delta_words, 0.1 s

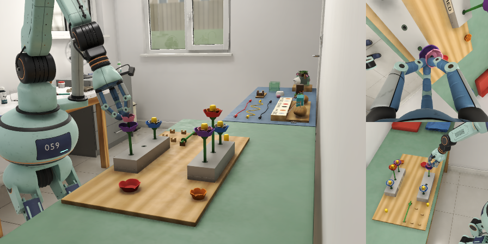R -190 227 1006, 36 92 -17, 8 -21 -97, 1, tips 0 -9 146, 8 4 147, -7 4 147. Base. Camera 406, -1 25 97, 100 3 0

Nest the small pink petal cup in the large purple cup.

R down 7 near 1 close 1t500502500i496498498m503498498
